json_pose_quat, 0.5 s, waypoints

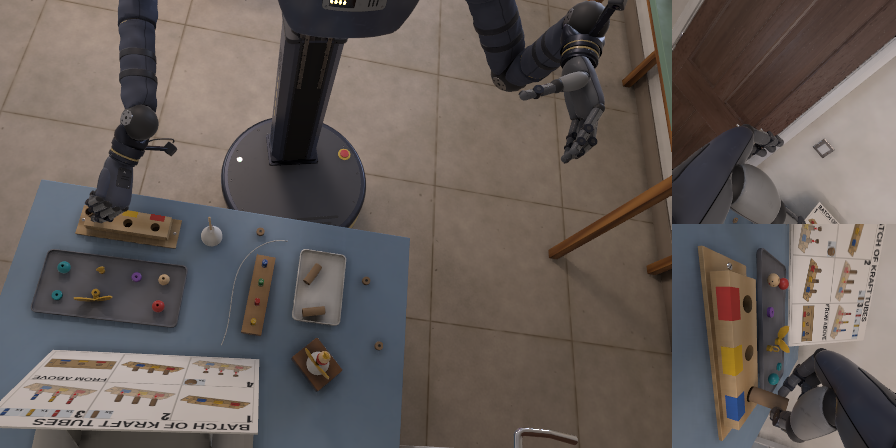R 354 -538 73, 14 -74 -66, 99 17 2, 4, tips 15 34 124, 15 63 125, 6 45 64, -10 43 57, -22 41 52. L 456 249 535, 48 -87 -12, -87 -49 5, 96, tips 15 12 123, 21 -106 124, 4 -106 125, -13 -107 122, -28 -104 102. Camera 849 -274 1194, -35 21 -92, 14 98 17
{"right": {"position": [0.354, -0.538, 0.073], "rotation": [0.321, 0.589, 0.695, -0.259], "gripper": 0.004, "thumb": [0.015, 0.034, 0.124], "index": [0.015, 0.063, 0.125], "middle": [0.006, 0.045, 0.064], "ring": [-0.010, 0.043, 0.057], "little": [-0.022, 0.041, 0.052]}, "left": {"position": [0.456, 0.249, 0.535], "rotation": [0.351, 0.654, -0.366, 0.561], "gripper": 0.096, "thumb": [0.015, 0.012, 0.123], "index": [0.021, -0.106, 0.124], "middle": [0.004, -0.106, 0.125], "ring": [-0.013, -0.107, 0.122], "little": [-0.028, -0.104, 0.102]}}

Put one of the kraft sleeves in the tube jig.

{"right": {"position": [0.352, -0.534, 0.063], "rotation": [0.377, 0.566, 0.667, -0.304], "gripper": 0.000, "thumb": [0.016, 0.040, 0.122], "index": [0.016, 0.057, 0.124], "little": [-0.021, 0.041, 0.053]}, "left": {"position": [0.456, 0.248, 0.535]}}
